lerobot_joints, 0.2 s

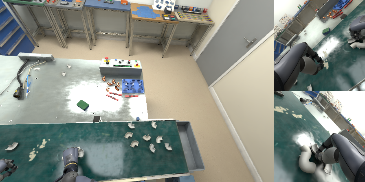R joints 48 10 -69 90 13 -62 49, 569 94 151, 19 12 -98, 88 41 22, 0, tips 15 40 125, 16 53 126, 6 44 70, -10 41 62, -22 40 56. L joints 40 67 -35 123 56 -72 38, 506 287 292, 6 -2 -100, -99 16 -7, 0, tips 14 -39 124, 19 -49 125, 6 -44 68, -10 -41 61, -22 -40 55. Torso joints 762. Base. Camera 492 -205 1011, 55 -13 -83, -4 -99 13
{"right_j1.pos": 48.1, "right_j2.pos": 10.3, "right_j3.pos": -68.8, "right_j4.pos": 89.9, "right_j5.pos": 13.5, "right_j6.pos": -62.5, "right_j7.pos": 49.4, "right_grip.pos": 0, "right_thumb_x.pos": 14.7, "right_thumb_y.pos": 40.3, "right_thumb_z.pos": 124.8, "right_index_x.pos": 16.4, "right_index_y.pos": 52.9, "right_index_z.pos": 125.8, "right_middle_x.pos": 6.5, "right_middle_y.pos": 43.5, "right_middle_z.pos": 69.5, "right_ring_x.pos": -10.0, "right_ring_y.pos": 40.6, "right_ring_z.pos": 61.9, "right_little_x.pos": -21.6, "right_little_y.pos": 39.6, "right_little_z.pos": 56.1, "left_j1.pos": 40.3, "left_j2.pos": 67.4, "left_j3.pos": -35.3, "left_j4.pos": 123.5, "left_j5.pos": 55.5, "left_j6.pos": -71.9, "left_j7.pos": 37.7, "left_grip.pos": 0, "left_thumb_x.pos": 14.2, "left_thumb_y.pos": -38.5, "left_thumb_z.pos": 123.6, "left_index_x.pos": 18.7, "left_index_y.pos": -49.5, "left_index_z.pos": 125.1, "left_middle_x.pos": 6.5, "left_middle_y.pos": -43.8, "left_middle_z.pos": 68.5, "left_ring_x.pos": -9.9, "left_ring_y.pos": -41.1, "left_ring_z.pos": 60.9, "left_little_x.pos": -21.5, "left_little_y.pos": -39.7, "left_little_z.pos": 55.4, "t1.pos": 761.5, "forward.pos": 0.0, "left.pos": 0.0, "turn_left.pos": 0.0}

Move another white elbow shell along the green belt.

{"right_j1.pos": 49.7, "right_j2.pos": 8.6, "right_j3.pos": -68.6, "right_j4.pos": 85.3, "right_j5.pos": 14.8, "right_j6.pos": -60.3, "right_j7.pos": 48.2, "right_grip.pos": 0, "right_thumb_x.pos": 15.2, "right_thumb_y.pos": 46.6, "right_thumb_z.pos": 123.0, "right_index_x.pos": 17.3, "right_index_y.pos": 47.5, "right_index_z.pos": 124.1, "right_middle_x.pos": 6.5, "right_middle_y.pos": 43.5, "right_middle_z.pos": 68.5, "right_ring_x.pos": -10.1, "right_ring_y.pos": 41.4, "right_ring_z.pos": 61.4, "right_little_x.pos": -21.4, "right_little_y.pos": 40.3, "right_little_z.pos": 55.4, "left_j1.pos": 40.2, "left_j2.pos": 67.4, "left_j3.pos": -35.4, "left_j4.pos": 123.4, "left_j5.pos": 55.5, "left_j6.pos": -71.8, "left_j7.pos": 37.6, "left_grip.pos": 0, "left_thumb_x.pos": 14.3, "left_thumb_y.pos": -41.6, "left_thumb_z.pos": 122.4, "left_index_x.pos": 18.6, "left_index_y.pos": -51.6, "left_index_z.pos": 125.1, "left_middle_x.pos": 6.5, "left_middle_y.pos": -43.8, "left_middle_z.pos": 67.9, "left_ring_x.pos": -10.0, "left_ring_y.pos": -41.9, "left_ring_z.pos": 61.2, "left_little_x.pos": -21.1, "left_little_y.pos": -39.8, "left_little_z.pos": 55.4, "t1.pos": 761.8, "forward.pos": 0.0, "left.pos": 0.0, "turn_left.pos": 0.0}
